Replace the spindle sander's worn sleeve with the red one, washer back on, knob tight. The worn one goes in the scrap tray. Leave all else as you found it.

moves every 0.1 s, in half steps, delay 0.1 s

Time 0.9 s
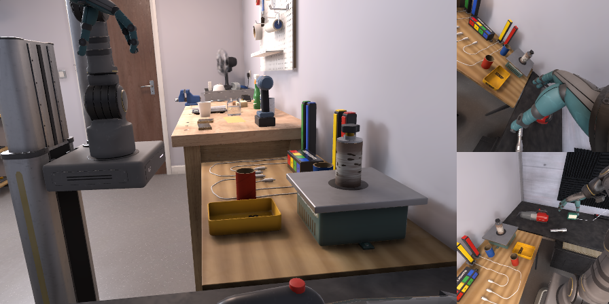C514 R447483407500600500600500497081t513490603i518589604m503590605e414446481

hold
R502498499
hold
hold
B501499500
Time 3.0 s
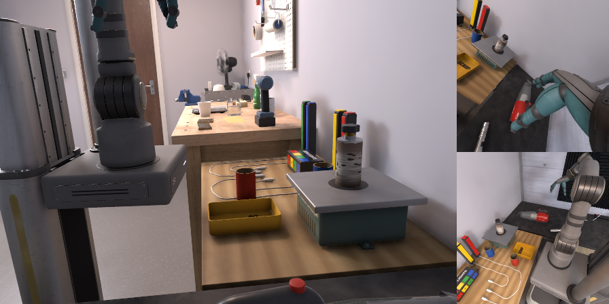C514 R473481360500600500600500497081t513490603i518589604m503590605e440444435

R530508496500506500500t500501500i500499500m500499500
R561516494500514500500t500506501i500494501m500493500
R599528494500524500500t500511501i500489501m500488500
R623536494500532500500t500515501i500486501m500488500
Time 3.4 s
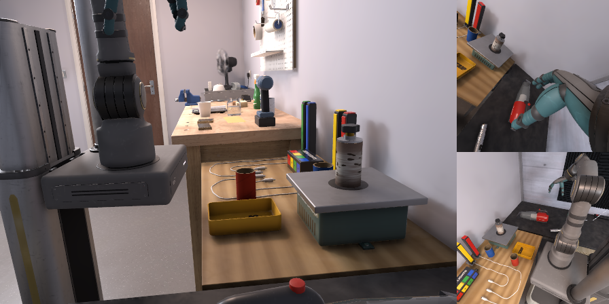C514 R480484359500600501600500491075t513495604i518582605m503583605e441444435

R637540498500540500500t500513500i500488500m500488500
R641542505500546500500t500502500i500501500m500499500
R642544515499548498500t500511500i500493500m500495500
R641546524497550499500t500503500i500498500m500498500
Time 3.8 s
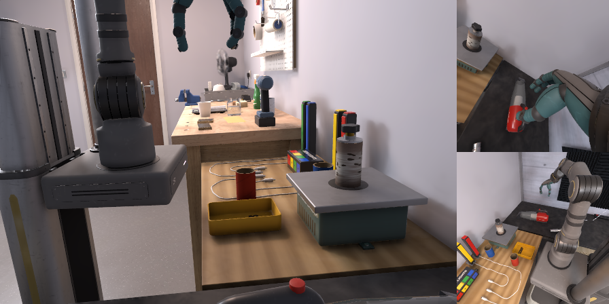C514 R502490359499600501595501467056t513506605i518574606m503575605e443444435

R637546531497550499500t500504500m500495500
R636548540499550498500t500502500i500500499m500499500
R633548550499550498500t501517497i500490499m500494499
R631548561499550498500t500500499i500499500m500498500
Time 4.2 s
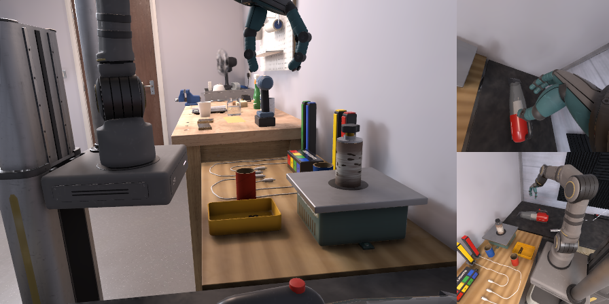C514 R524498365499600501582502442042t513514604i518568605m503570605e446445432

R624548572497550499500t500496500i500500501m500498500
R616548581497550497500i500503500
R607548590499550496500
R601546597499550496500
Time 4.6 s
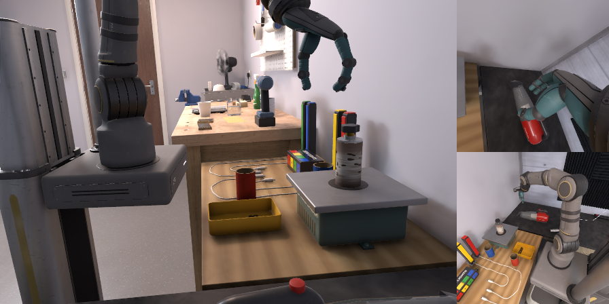C514 R543507377499600501563501422045t513511604i518568605m503568605e455447428

R592546602499550498500
R584546609499550498500
R575546614499552498500
R569544620499550498500e594550514
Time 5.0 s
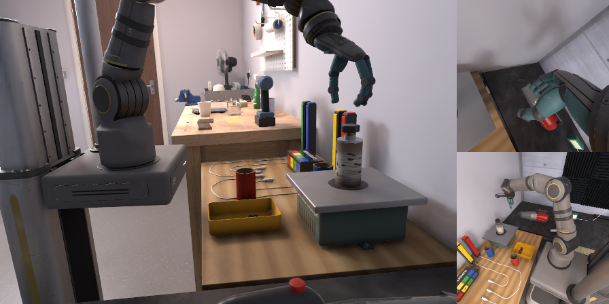C514 R558514394500600501539501408045t513511604i518568605m503568605e468452428

R560542625500548500500e594556523
R553540624500544500500
R542536610500536500500
R531528591500526500500
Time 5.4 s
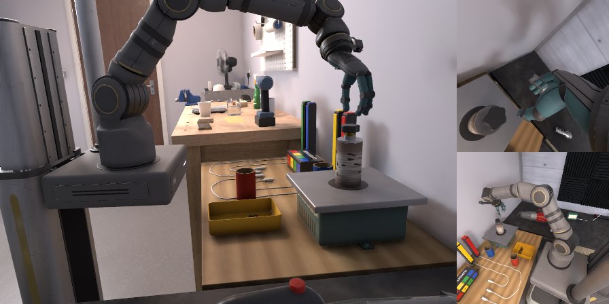C514 R567521414500600501514501401045t513511604i518568605m503568605e483461432

R518518557500516500500
hold
hold
hold
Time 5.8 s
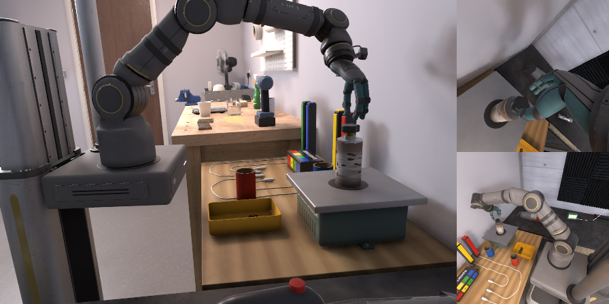C514 R569523421500600500507500400045t513511604i518568605m503568605e488465435

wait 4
R501498497
hold
hold
hold
R496514499
R492528501t500504500i500497500m500497500
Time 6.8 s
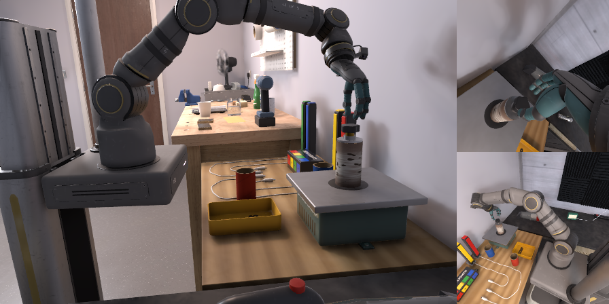C514 R570523421500600501507501400045t513511604i518568605m503568605e488465435

R491540499t500509500i500492500m500492500
R496542499t500503500i500496500m500497500
R497530499t500507499i500496500m500498500
Rt500509498i500496499m500498499
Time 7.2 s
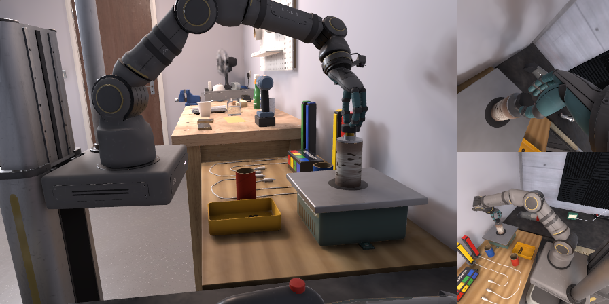C514 R568529421500600501507501400036t513515605i518563605m504563605e488466435

R499506498t500510498i500495499
Rt500510498i500495499m500497499
Rt500511498i500494499
Rt500512498i500493499m500497500
R501500496500490500500t500513498
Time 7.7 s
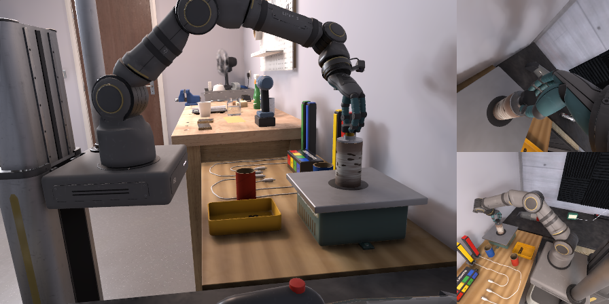C514 R568530422500600501507501400031t513518604i518561605m503562605e488466435

R501500496500474500500t500515497i499492498m500496499
R500500494500444500500t500516497
R501500496500410500500t501517496i499491498m500496499
R499500496500382500500t501518495e424444463
